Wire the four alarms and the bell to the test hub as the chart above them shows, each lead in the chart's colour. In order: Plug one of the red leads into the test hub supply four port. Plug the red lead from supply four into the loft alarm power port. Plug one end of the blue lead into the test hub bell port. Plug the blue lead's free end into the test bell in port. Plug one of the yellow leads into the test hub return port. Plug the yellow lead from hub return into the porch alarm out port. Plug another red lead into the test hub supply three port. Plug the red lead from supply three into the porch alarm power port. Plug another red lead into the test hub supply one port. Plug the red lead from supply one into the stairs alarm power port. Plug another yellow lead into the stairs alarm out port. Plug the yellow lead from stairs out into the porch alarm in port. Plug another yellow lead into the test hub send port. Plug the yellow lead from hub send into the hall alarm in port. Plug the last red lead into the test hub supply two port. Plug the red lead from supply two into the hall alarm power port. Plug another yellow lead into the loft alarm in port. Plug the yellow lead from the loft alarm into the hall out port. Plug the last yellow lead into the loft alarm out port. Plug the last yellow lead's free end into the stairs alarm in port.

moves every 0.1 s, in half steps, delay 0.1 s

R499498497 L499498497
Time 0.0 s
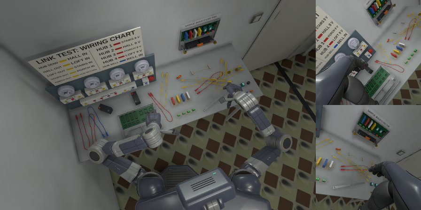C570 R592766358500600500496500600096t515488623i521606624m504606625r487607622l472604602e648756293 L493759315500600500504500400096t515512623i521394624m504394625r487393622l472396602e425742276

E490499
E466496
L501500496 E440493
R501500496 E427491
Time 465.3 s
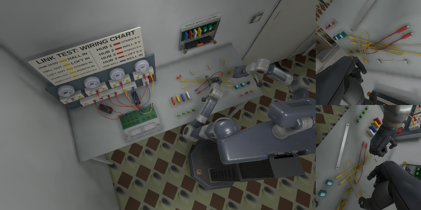C570 R632802416532581549409541492027t515519625i515577625m507543574r490541566l479539559e707777383 L582821421465525590429430492030t516485609i516425608m507456574r490460566l479461560e548823318

R504502515537456476500t501508498i502490498m500500499r500500498l500500499 L453524522485454456500t501488499i500505500
R504502515537454474500t500501500i500498500m500500501r500499500l501500500 L453524524485454456500t501495500i500501499
R504502513535454474500t501509498i501490498m500500499r500500499l500500499 L452524526485456456500t500502500i500502499m500500499r500500499l500499498
R506502515535454476500t499500501i499500501m500500501r500500501l500500501 L452522526485456456500i500502500m500500501r500500501l500499500
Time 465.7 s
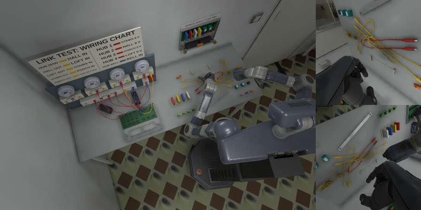C570 R632801422521553582428565476017t515525624i516569625m507543574r490540566l479539559e712772382 L570828427448553567415458468014t517473607i517433607m507456574r490460566l479461560e549822324

R506502517537454476500t500506499i500495499m499500500r500501500l500501500 L451522524485454458500t500499500
R506500517537456476500t501513497i502488497m500500497r500500498l501501498 L449522524485454458500r500500501l500500501
R508500517537456476500t500498500i500502500m500500501r500500501l501500500 L448524526485454456500t501495500
R508502519535454474500r500499501 L448524526485454456500t500499499i500502499
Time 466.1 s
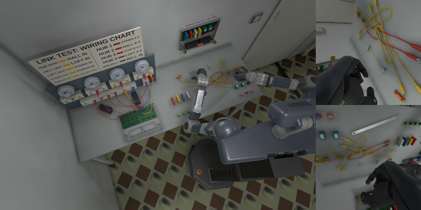C570 R632801426497525597450583476002t516534622i517559623m506543572r490541565l479540558e721770379 L559835432451577541421481442013t517474607i517435608m507456575r490460567l479461560e548819330

R508502519535456476500t499491502i498509502e541478477 L446524526485454456500t500498499i501504499m500500498r500500498l500500498
R506500517533460478500l500500501 L446526526485454456500t500500499i500501500m499500500r500500499l500501500
R504500513524470483500 L445526523485454456500t500497499i500502499m500500498r500500498l500500499
R503500506515480490500 L445526523485454458500t500499501i499498501m500500501r500500501l500500501
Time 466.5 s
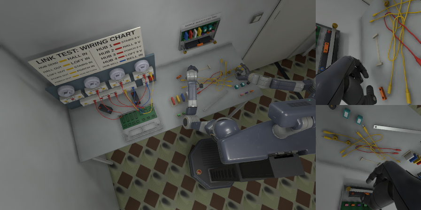C570 R632800431468504595473595487015t515525624i515568625m507543575r490540566l479539560e728766374 L548842437471595516443496418010t517472606i518437607m506456574r490460565l478461559e546815337

R502500502 L449530522487458462500
L456538517490464467500
R500498498500500500500 L470548510495476477500i500499500
L485554504497488490500
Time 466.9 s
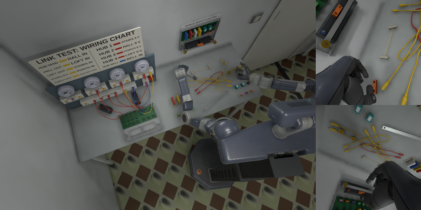C570 R632800432463500593476597490016t515525624i515568625m507543575r490540566l479539560e729765373 L538850441497600501469500405010t517471607i518436608m507456574r490460566l478461560e545811342

L494544499499496496500
L498530498
L500514498
hold
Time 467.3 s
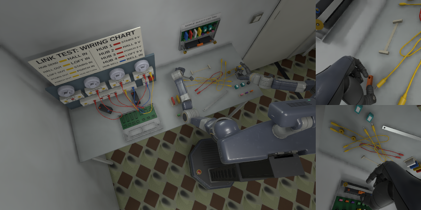C570 R632800432463500593476597490016t515525624i515568625m507543575r490540566l479539560e729765373 L537858442501600500472500404010t517471607i518435608m506456574r490460566l478461560e546811343

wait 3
L502498498
L502496498
hold
hold
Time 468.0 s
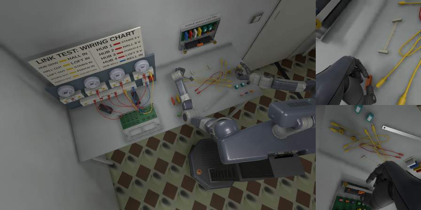C570 R632800432463500593476597490016t515525624i515568625m507543575r490540566l479539560e729765373 L537859442500600500472500404010t517471607i518435608m506456574r490460566l478461560e546811343

hold
L504506499
L506516499
L510530497500498500500
L511540495
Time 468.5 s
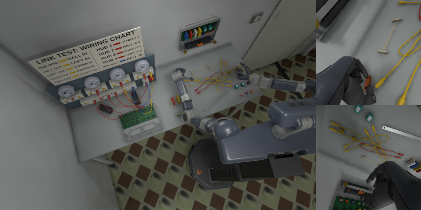C570 R632800432463500593476597490016t515525624i515568625m507543575r490540566l479539560e729765373 L538861442500600500472500404010t517471607i518435608m506456574r490460566l478461560e547812343

L509538495
L504532497502500502500
L502522498
L500514498
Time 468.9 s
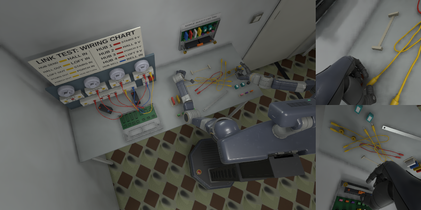C570 R632800432463500593476597490016t515525624i515568625m507543575r490540566l479539560e729765373 L539869442500600500473500404010t517471607i518435608m506456574r490460566l478461560e549813342

L500506498
hold
hold
hold
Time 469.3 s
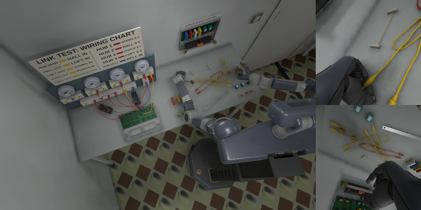C570 R632800432463500593476597490016t515525624i515568625m507543575r490540566l479539560e729765373 L539871442499600500473500404010t517471607i518435608m506456574r490460566l478461560e549813342

Lt500495500i500505500
hold
Li500505500
Li501505500
Li501505500
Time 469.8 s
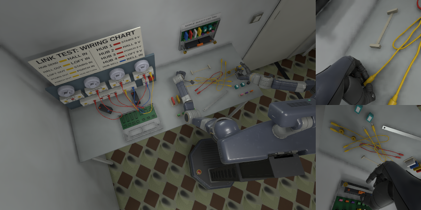C570 R632800432463500593476597490016t515525624i515568625m507543575r490540566l479539560e729765373 L539871442499600500473500404003t517466607i518440608m507456574r490460566l478461560e549813342

Lt500501500i500501500
Lt501498497i501504497m500500499r500500499l501500499
Lt501492495i501508495m500500497r500500497l501500497
Lt502488493i502511493
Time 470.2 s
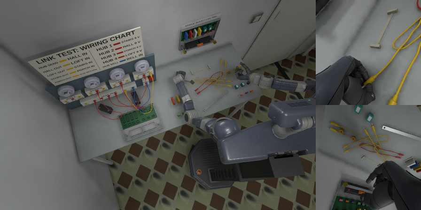C570 R632800432463500593476597490016t515525624i515568625m507543575r490540566l479539560e729765373 L539871442499600500473500404001t518466605i519444607m507456573r490460565l479461559e549813342

Lm500500497r500500497l501500497
L500496498t501487494i502512494m500500497r500500497l501500498
L500490498m500500497r500500497l500500498
L502478498m500500497r500500497l500500498
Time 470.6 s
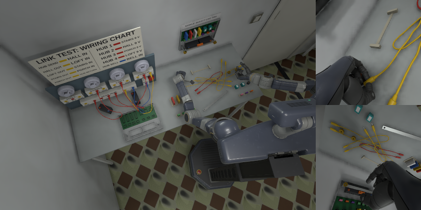C570 R632800432463500593476597490016t515525624i515568625m507543575r490540566l479539560e729765373 L539870442500600500473500404000t517465606i522444608m507456569r490460561l479461555e549813342

L504464497t502488494m500500497r500500497l500500498
L508446497500498500500e491498495
L514432498502496498500i498511493m500500497r500499498l500499498e491500493
L518422500508490497500
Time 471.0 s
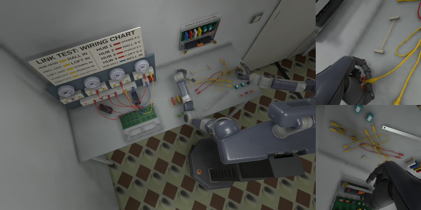C570 R632800432463500593476597490016t515525624i515568625m507543575r490540566l479539560e729765373 L541859442500600501474501403000t517464606i522445608m507456566r491460558l479460553e547813341

L520420500514482498500t503488493m500500497r499499498
L524418501516478498500
L526418501519478496500m500499498r500499499l500499499
R502500498 L530420500519482496500
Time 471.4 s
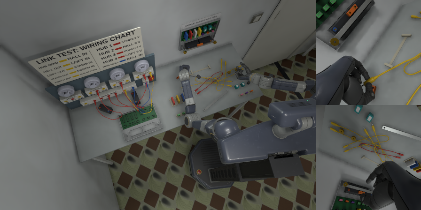C570 R632800432463500593476597490016t515525624i515568625m507543575r490540566l479539560e729765373 L545844443501599512487512402000t518465606i519444608m507456563r490459557l479460552e549816337

L535428496516488498500
L539434495514492500500r499499499l500499499
L539434493512496499500
L541436493512498499500
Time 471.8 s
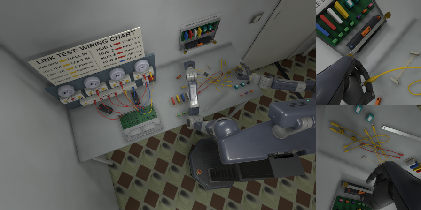C570 R632800432463500593476597490016t515525624i515568625m507543575r490540566l479539560e729765373 L554826442500597525497525403000t518465606i519444608m507455562r490458556l478458551e553819335

L541438493514500500500
L541438491512500499500
L541436491512498499500
L539436493512498499500
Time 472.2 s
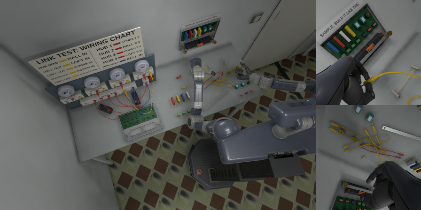C570 R632800432463500593476597490016t515525624i515568625m507543575r490540566l479539560e729765373 L563812442500594535498535406000t518464606i519444608m507455562r490458556l478458551e555819337

L539438493512500499500e498492514
L537438493512498499500
L531440494510498499500
L525442495510500499500
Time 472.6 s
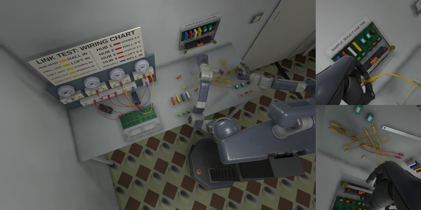C570 R632800432463500593476597490016t515525624i515568625m507543575r490540566l479539560e729765373 L571799441500590543499543410000t518465606i519444608m507455562r490458556l478458551e556817340

L519446494508500499500
L519444494508498499500
L519444496508498501500
L519444496508498501500
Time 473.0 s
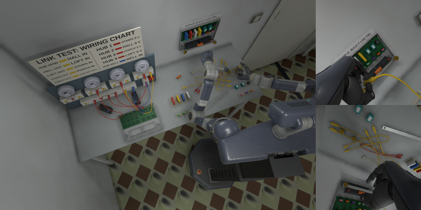C570 R632800432463500593476597490016t515525624i515568625m507543575r490540566l479539560e729765373 L575786440500587549500549413000t518465606i519444608m507455562r490458556l478458551e556814346

L519446496508498499500t502488495r500499500
L519446496508500499500
L519444494506500501500
L517444494506498501500
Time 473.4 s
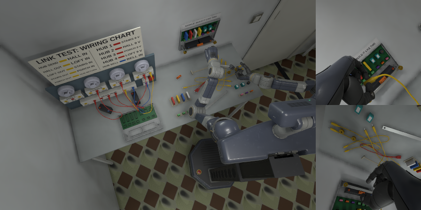C570 R633800432463500593476597490016t515525624i515568625m507543575r490540566l479539560e729765373 L579776440499585553501553415000t518465606i519444608m507455562r490457556l478458551e556810350

L517448496508498499500
L513458496508498499500e498478520
L510470497
L504482497502500500500
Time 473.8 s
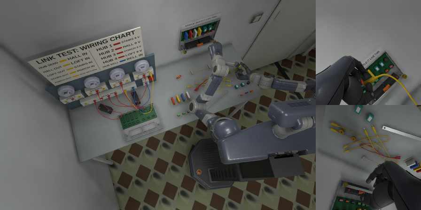C570 R633800432463500593476597490016t515525624i515568625m507543575r490540566l479539560e729765373 L583765440498582557502557418000t518465606i519444608m507455562r490457556l478458551e556804357

hold
hold
hold
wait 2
L498500498
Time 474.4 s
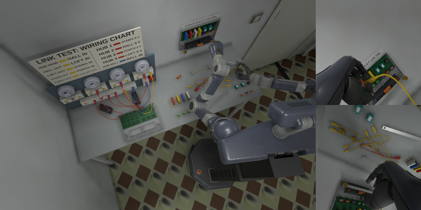C570 R633800432463500593476597490016t515525624i515568625m507543575r490540566l479539560e729765373 L583764440499582558502558418000t518465606i519444608m507455562r490457556l478458551e556803357

Li503512491
hold
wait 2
L499492496502500500500
L497482496504500500500
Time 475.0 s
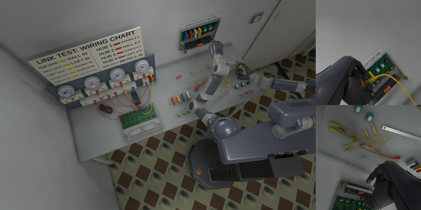C570 R632800432463500593476597490016t515525624i515568625m507543575r490540566l479539560e729765373 L583765440499582558502558418000t518465606i519444608m507455562r490457556l478458551e556803357

L493468495506500501500
L491458495508500499500
L491452495510500499500
L491450495510500499500
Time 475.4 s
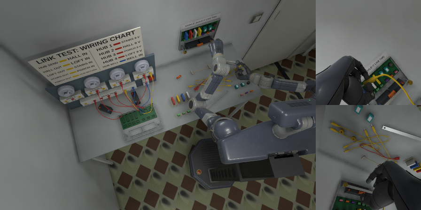C570 R632800432463500593476597490016t515525624i515568625m507543575r490540566l479539560e729765373 L581756440498578562501562422000t518465606i519444608m507455562r490457556l478458551e555800360

L489448495510500499500
L488450497510500499500
L490450497510500501500
L491450495510500501500
